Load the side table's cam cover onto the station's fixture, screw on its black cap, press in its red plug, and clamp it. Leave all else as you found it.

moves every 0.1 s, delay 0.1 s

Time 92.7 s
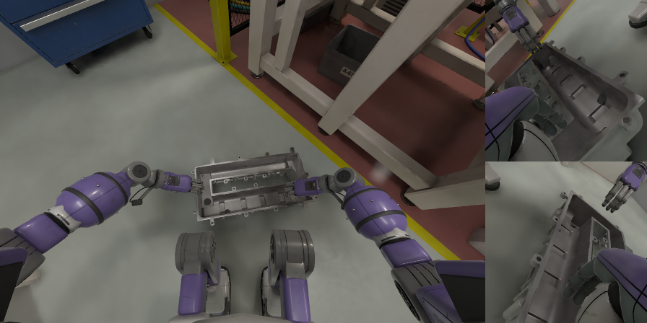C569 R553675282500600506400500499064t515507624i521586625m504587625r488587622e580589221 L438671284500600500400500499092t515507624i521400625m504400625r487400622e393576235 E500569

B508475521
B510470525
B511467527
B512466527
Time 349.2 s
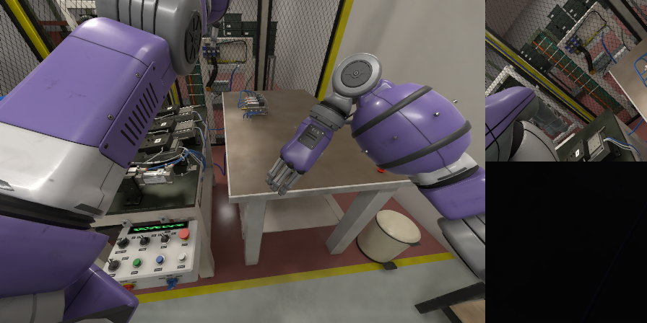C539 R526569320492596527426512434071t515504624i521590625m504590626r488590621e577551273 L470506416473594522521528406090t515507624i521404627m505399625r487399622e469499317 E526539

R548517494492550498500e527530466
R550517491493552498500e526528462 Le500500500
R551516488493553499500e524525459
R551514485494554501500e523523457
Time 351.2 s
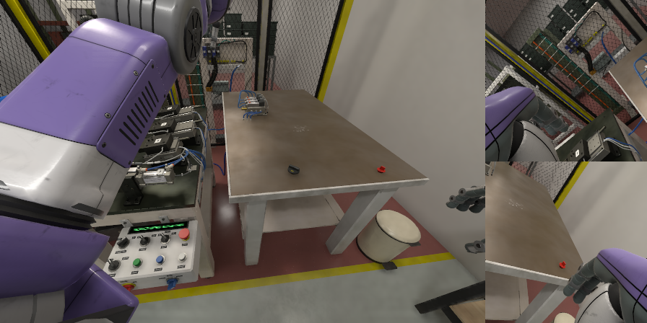C539 R600571292508598517542481589071t515504624i521590625m504590626r488590621e607569202 L470506416473594522521528406090t515507624i521404627m505399625r487399622e469499317 E526539

hold
hold
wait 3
L500502502500500499500
L499505504500501498500e497507503
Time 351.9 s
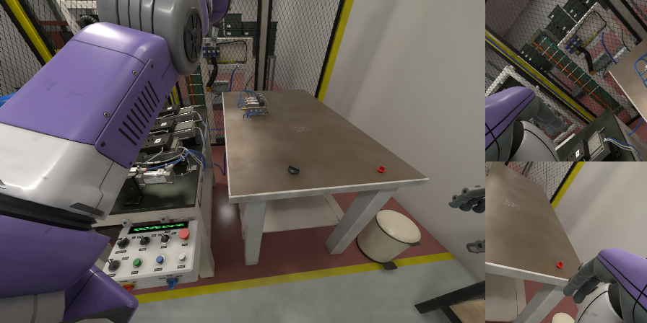C539 R601571292509598518542480588071t515504624i521590625m504590626r488590621e607569202 L470505416473594522521528406090t515507624i521404627m505399625r487399622e469499317 E526539

L499509506501501497500e495514508
R500500500 L498513508501500495500e493519509
L498514508502500494500e492520510
L497519509501501493500e490526511
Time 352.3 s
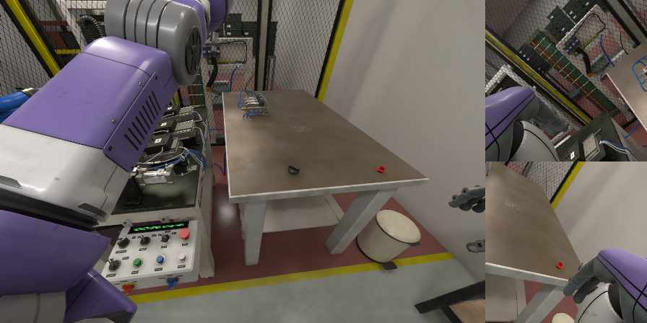C539 R601571292509598518542480588071t515504624i521590625m504590626r488590621e607569202 L470509418477595524521529407090t515507624i521404627m505399625r487399622e467504320 E526539

L496518509502501492500e488528511
L495524509502501491500e485534511
L494522507503502491500e482536509
L493523503503502491500e480539507
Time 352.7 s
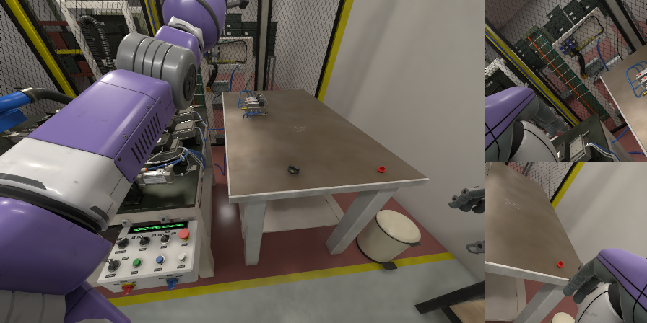C539 R601571292508598518542480588071t515504624i521590625m504590626r488590621e607569201 L469517422488596526523528407090t515507624i521404627m505399625r487399622e462516324 E526539

L492527500503503492500e478543506
L492526497504504493500e476544503
L493525492504504493500e473543499
L494525486503505494500e472541496
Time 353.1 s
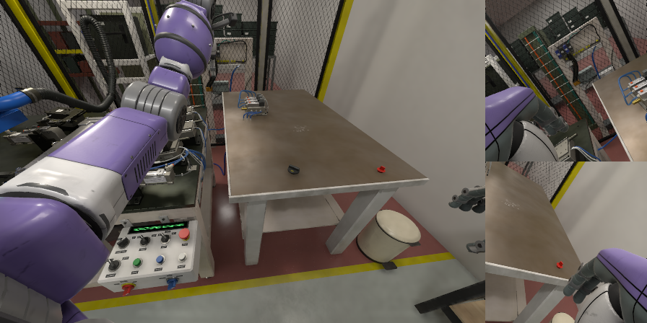C539 R601571292509598518542480588071t515504624i521590625m504590626r488590621e607569201 L466528423500595531523531408090t515507624i521404627m505399625r487399622e453534327 E526539

L497524481503507496500e470540493
L499524476503508497500e468538490
L502524470502509498500e467535487
L505523465501510500500e468530484
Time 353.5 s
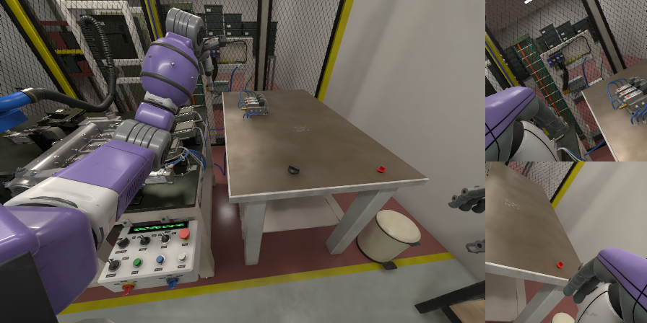C539 R601571292508598518542480588071t515504624i521590625m504590626r488590621e607569201 L465538415509593536516534408090t515507624i521404627m505399625r487399622e440551324 E526539

L509525459500512501500e468527482
L512525455499513502500e468523480
L513525454498513503500e470518481
L514525451497513504500e472514481
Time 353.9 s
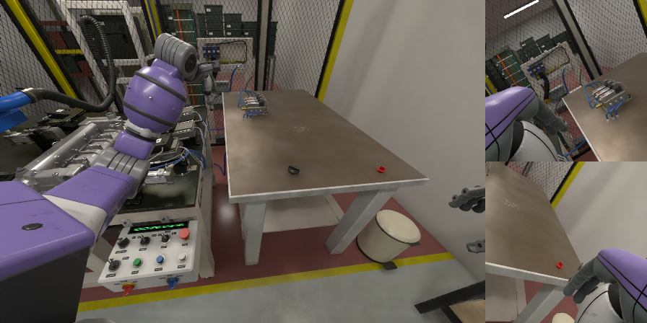C539 R601571292509598518542480588071t515504624i521590625m504590626r488590621e607569202 L469548399514592536501536407090t515507624i521404627m505399625r487399622e426563316 E526539

L514526449496513505500e473511481
L513524449496513505500e475507481
L512524451495513505500e478505483
L511522453495512505500e481502485
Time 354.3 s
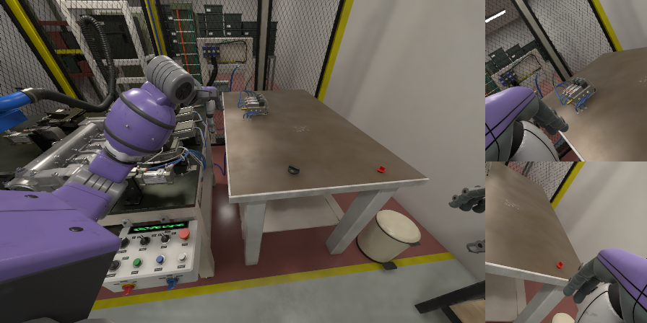C539 R601571292509598518542480588071t515504624i521590625m504590626r488590621e607569202 L474559377514594530481532407090t515507624i521404627m505399625r487399622e414569308 E526539

L509520458495511505500e484501488
L507517463495510505500e487499490
L505515468495508504500e489499491
L503510476497506503500
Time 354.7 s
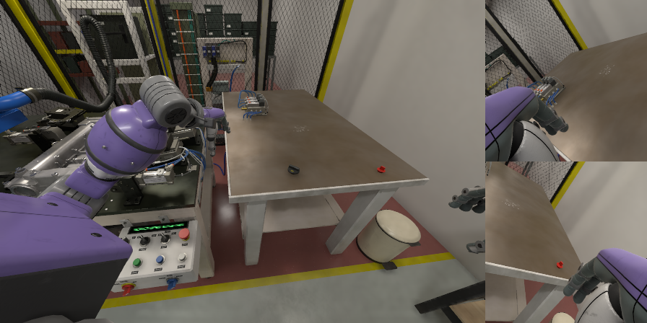C539 R601571292508598518542480588071t515504624i521590625m504590626r488590621e607569201 L478567358510597522464524410090t515507624i521404627m505399625r487399622e407569302 E526539

L502507484498504502500
L501504491498502501500
hold
hold
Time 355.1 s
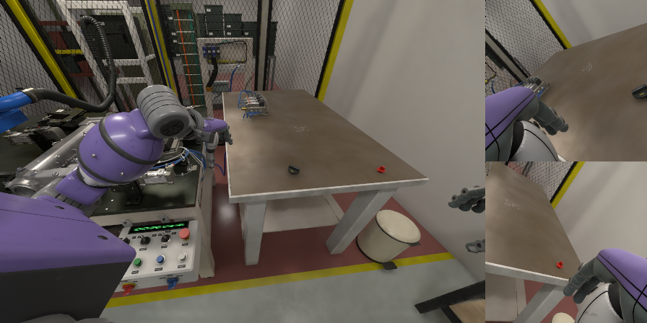C539 R601571292509598518542480588071t515504624i521590625m504590626r488590621e607569202 L479571350509598518457520412090t515507624i521404627m505399625r487399622e405570300 E526539

hold
hold
Lt500501500i501494498m500499500r500510501
Lt500503499i502491497m501497500r500537491
Lt500505499i503490497m501495500r502558463
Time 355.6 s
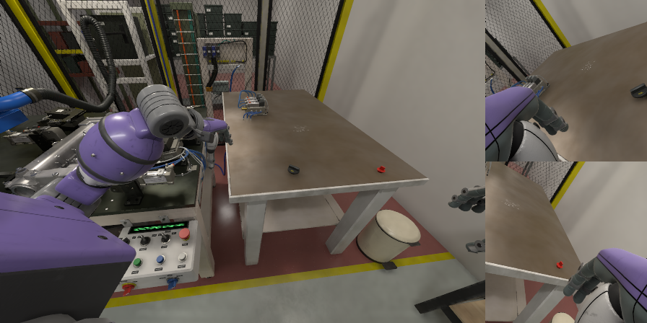C539 R601571292509598518542480588071t515504624i521590625m504590626r488590621e607569202 L479571350509598518457520412092t515508624i521403627m505399625r487406622e405569300 E526539

Lm502496500r503545447
Lr502519457
hold
Lm500499500
